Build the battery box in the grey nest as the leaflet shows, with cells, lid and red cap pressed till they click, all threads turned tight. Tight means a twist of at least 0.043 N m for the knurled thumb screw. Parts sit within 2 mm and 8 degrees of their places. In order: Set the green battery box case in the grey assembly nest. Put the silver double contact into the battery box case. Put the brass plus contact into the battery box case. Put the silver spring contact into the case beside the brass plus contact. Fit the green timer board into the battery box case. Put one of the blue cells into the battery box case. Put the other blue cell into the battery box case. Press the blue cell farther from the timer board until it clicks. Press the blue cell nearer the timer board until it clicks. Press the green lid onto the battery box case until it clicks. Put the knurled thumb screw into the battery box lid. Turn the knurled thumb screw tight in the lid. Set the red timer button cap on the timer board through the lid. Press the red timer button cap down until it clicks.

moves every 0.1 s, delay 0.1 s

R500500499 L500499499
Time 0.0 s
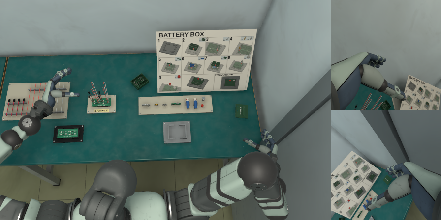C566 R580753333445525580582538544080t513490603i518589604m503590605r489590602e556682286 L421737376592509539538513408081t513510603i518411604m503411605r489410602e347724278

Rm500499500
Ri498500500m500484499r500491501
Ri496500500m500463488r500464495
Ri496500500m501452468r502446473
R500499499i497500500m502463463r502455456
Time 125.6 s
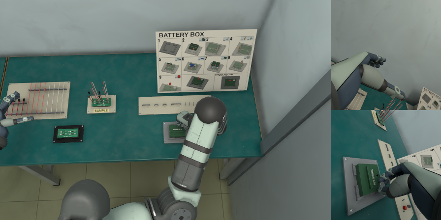C566 R519810364499600500458499591007t512528604i520546605m505550605r492536547e531696331 L388725348580509559558513419081t513510603i518411604m503411605r489410602e339712235

R500500498500543500500e471491502
R500501498500539500500e477493501
R500501498499537500500e481498503
R500500498499538500500e475503506
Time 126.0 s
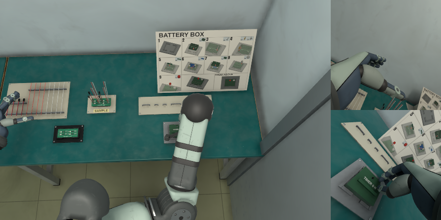C566 R519810364499600500510500599007t512529604i520547605m505550605r492536547e521692331 L388725348580509559558513419081t513510603i518411604m503411605r489410602e339712235

R500500499500538500500
R499500499500539500500
R499501499499544500500
R499501499499550501500
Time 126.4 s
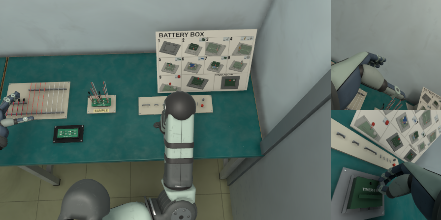C566 R519810364499600501563500578007t512529604i520547605m505550605r492536547e506695334 L388725348580509559558513419081t513510603i518411604m503411605r489410602e339712235

R499501499500554501500
R499501499499554500500
R499502499499554501500e503520511
R499502499499554501500
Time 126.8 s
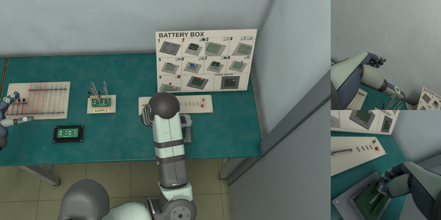C566 R519810364500600501600500500007t512529604i520547605m505550605r492536547e502701336 L388725348580509559558513419081t513510603i518411604m503411605r489410602e339712235

R499502498499554501500t502508498i498494498
R499501498499553501500
R499501499500553502500
R499501499500553502500
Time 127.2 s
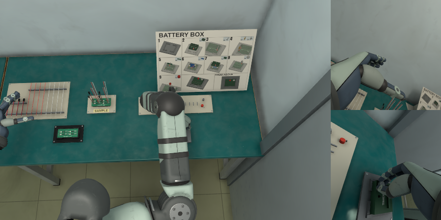C566 R520810364500600501576500435007t514528604i520547605m505549605r492536547e508711341 L388725348580509559558513419081t513510603i518411604m503411605r489410602e339712235

R499501499500553502500
R499501499500554502500
R499501499499553501500t499509498
R499501498499552501500
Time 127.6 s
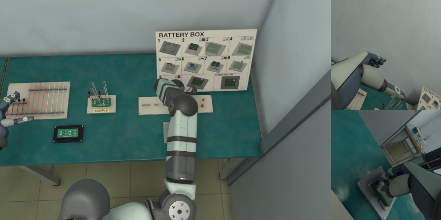C566 R520810364500600501506501400007t515528604i520547605m505549605r492536547e522719342 L388725348580509559558513419081t513510603i518411604m503411605r489410602e339712235

R499501498500543501500
R499501499500532501500t498510497i499495498m500497499
R499501499501518501500
R499501499501506501500
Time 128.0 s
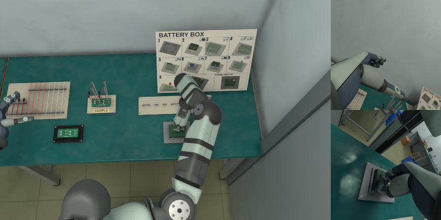C566 R520810364500600500449500414007t513527605i519546605m505548605r492536547e539724338 L389724348580509559558513419081t513510603i518411604m503411605r489410602e339712235

hold
hold
Rt500506498i500498499m500498499
Rt500501500i500499500m500499500
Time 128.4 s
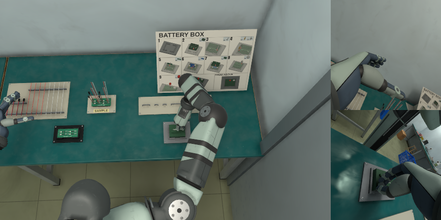C566 R519810364499600500448500414009t513525605i520546605m505548605r492536547e539724338 L388725348580509559558513419081t513510603i518411604m503411605r489410602e339712235

Rt500499500i500501500m500501500
hold
Rt500499500i500501500m500502500
Ri500501500m500502500
Rt500498500i500503500m500503500
Ri499503500
Ri499503500m500502500
Rt500501500i500503500r500499502
